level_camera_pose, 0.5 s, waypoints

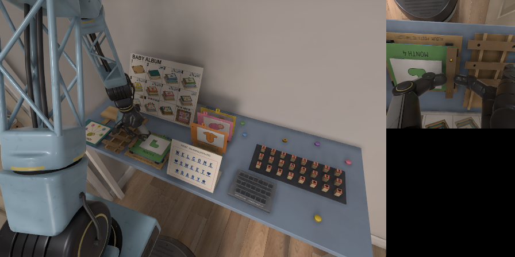R -291 695 609, 0 100 0, -90 0 44, 13, tips 0 -20 158, 30 120 161, 0 16 160, -30 118 163. Base. Camera 1540, -3 73 68, 100 4 0
R427674402500600500410500544013t500500500i500500500m500500500r500500500 B500500500

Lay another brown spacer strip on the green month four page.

R427675402500600500410500544011t500501499i500502498m500499500r500503497
